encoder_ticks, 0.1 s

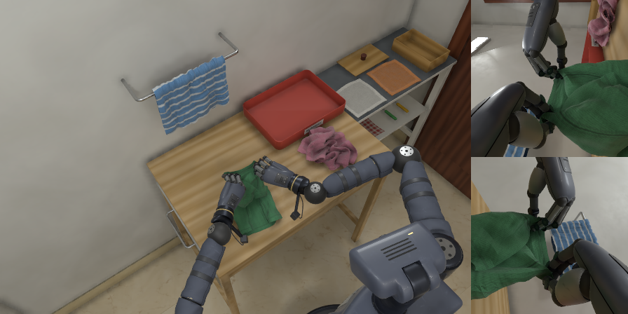R joints 88 37 -97 114 -7 -55 54, 636 -38 960, 88 -8 -47, 37 74 56, 0, tips 16 48 120, 21 60 126, 4 60 125, -12 52 122, -27 55 109. L joints 72 49 -74 106 31 -14 1, 650 83 960, 85 -22 -47, -5 86 -51, 0, tips 12 -48 121, 20 -59 126, 3 -59 125, -12 -52 122, -28 -54 109. Torso joints 553. Base. Camera -1 373 2099, 52 -26 -81, -54 -84 -8
3052,2465,944,3346,1974,1420,2659,0,16,48,120,21,60,126,4,60,125,-12,52,122,-27,55,109,2862,2610,1209,3253,2405,1892,2062,0,12,-48,121,20,-59,126,3,-59,125,-12,-52,122,-28,-54,109,553,0,0,2048

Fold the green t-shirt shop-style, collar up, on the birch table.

3028,2467,942,3377,1938,1386,2662,0,20,77,101,20,33,114,4,47,120,-12,53,122,-27,55,109,2805,2626,1251,3293,2364,1881,2072,0,21,-78,102,20,-34,114,5,-47,120,-12,-52,122,-28,-54,109,553,0,0,2048
